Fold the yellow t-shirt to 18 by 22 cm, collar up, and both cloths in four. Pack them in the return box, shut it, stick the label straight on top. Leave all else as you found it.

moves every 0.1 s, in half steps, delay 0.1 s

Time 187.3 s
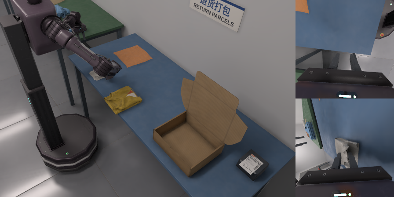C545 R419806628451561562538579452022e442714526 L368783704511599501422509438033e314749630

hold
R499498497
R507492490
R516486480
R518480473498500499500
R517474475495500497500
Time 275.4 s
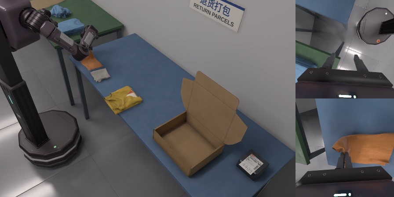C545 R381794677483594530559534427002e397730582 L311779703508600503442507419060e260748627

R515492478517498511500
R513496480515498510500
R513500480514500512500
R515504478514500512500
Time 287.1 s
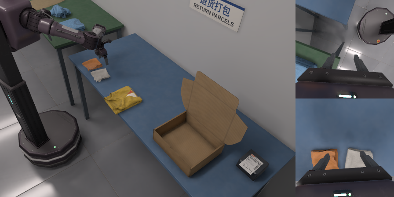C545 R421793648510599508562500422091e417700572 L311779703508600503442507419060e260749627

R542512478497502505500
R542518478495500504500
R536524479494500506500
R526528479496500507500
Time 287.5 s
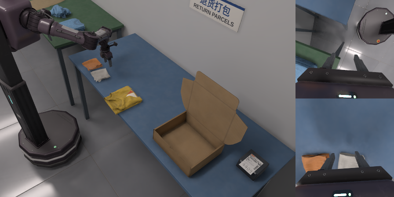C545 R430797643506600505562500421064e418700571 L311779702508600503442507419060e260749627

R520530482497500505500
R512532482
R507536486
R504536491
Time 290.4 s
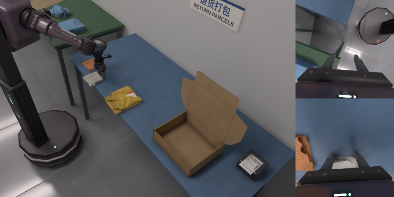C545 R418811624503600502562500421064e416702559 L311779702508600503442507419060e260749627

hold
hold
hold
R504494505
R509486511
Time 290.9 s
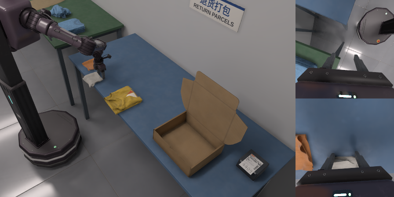C545 R417811623503600502562500421064e416702559 L311779703508600503442507419060e260749627

R510474517
R509464523
R505458532
R500458539501500498500
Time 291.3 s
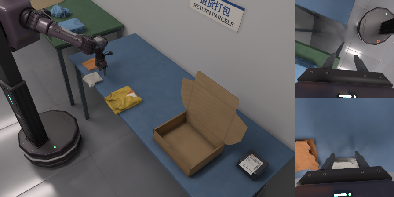C545 R420804628503600502562500421064e416701560 L311779703508600503442507419060e260749627

R496472545
R492488550501500498500
R489494555
R487494559501500498500
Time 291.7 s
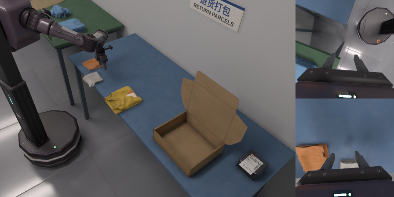C545 R419800639504600503562500421064e417702567 L311779703508600503442507419060e260749627

R482496563e496508560
R481496564501500498500
R482496563502500497500
R483498561
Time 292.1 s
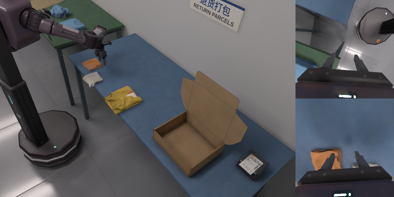C545 R416799653504600504562500421064e416704579 L311779703508600503442507419060e260749627

R483500561
R482506558500500500500
R483518554499500502500
R484530549498500503500
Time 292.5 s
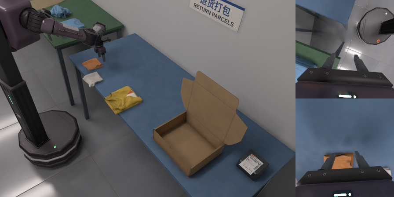C545 R413801666505600504562500421064e412706592 L311779703508600503442507419060e260749627

R488534533
R493534514499500502500
R494530501
R498522499
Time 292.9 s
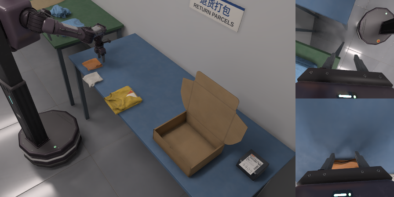C545 R411809673502600502562500421064e406710603 L311779703508600503442507419060e260749627

R499512497
hold
hold
hold
R494498494
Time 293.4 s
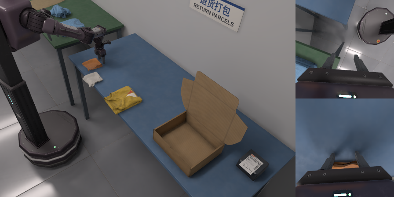C545 R411811673503600502562500421064e404711603 L311779703508600503442507419060e260749627

R491498492
R486498488
R481498485
R478498483
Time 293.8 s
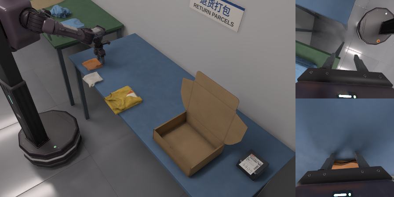C545 R409811671503600502562500421064e405711602 L311779703508600503442507419060e260749627

R476498482
R476498482
R475498480
R475498480
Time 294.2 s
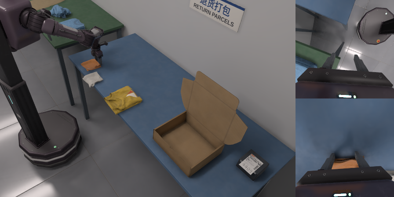C545 R404811668503600502562500421064e406712598 L311779703508600503442507419060e260749627

R475498480e504498491
R475500480
R476500482
R476500479
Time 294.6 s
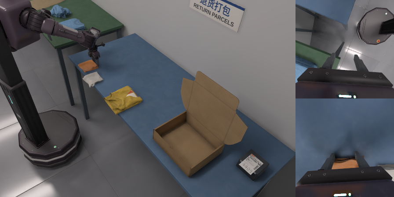C545 R399811664503600502562500421064e408713594 L311779703508600503442507419060e260749627

R476498482
R478498483
R480498484
R485498487
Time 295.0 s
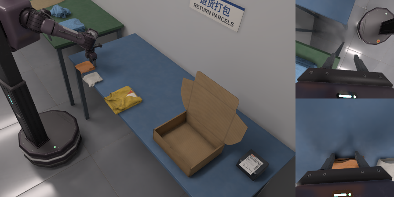C545 R394811660503600502562500421064e408714591 L311779703508600503442507419060e260749627

R490498491
hold
hold
hold
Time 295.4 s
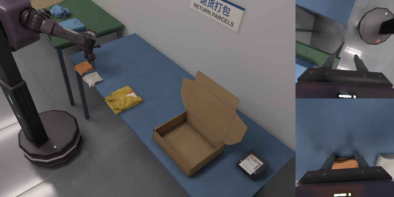C545 R392811658503600502562500421064e408714589 L311779703508600503442507419060e260749627

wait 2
R507474507
R515446513
R512430511
R502432504
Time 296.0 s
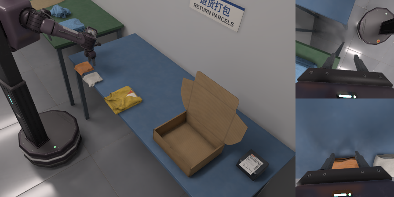C545 R394805659503600502562500421064e410712590 L311779703508600503442507419060e260749627

R500456500
hold
hold
hold
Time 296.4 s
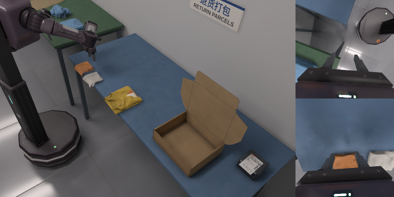C545 R395796660503600502562500421064e411709589 L311779703508600503442507419060e260749627

hold
hold
B494497496
B483493488
R499496494501500498500 B470489479
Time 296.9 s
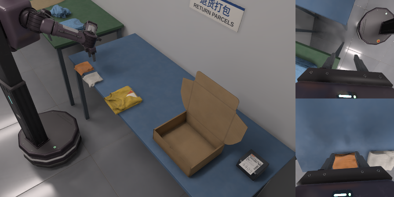C545 R395796658503600502561500421064e411709588 L312780702508600502441507420060e260749626

B459485472
B451481467
B446479463
R500500500 B443479461
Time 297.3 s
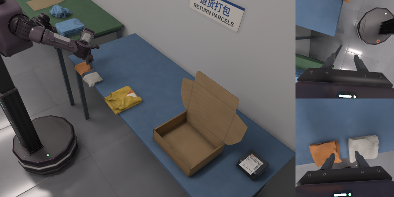C545 R395796627504600502553500416064e406709560 L315779678509600502434507425060e258748611

B443479461
B447480463
B452482466
B460485471
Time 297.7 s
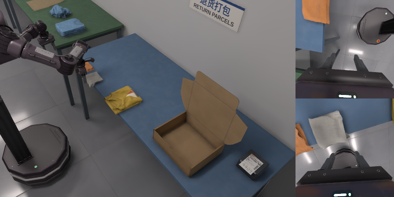C545 R391796589504600502543500410064e393709522 L318779649509600501425507434060e253749590

B470488478
B481492487
hold
hold
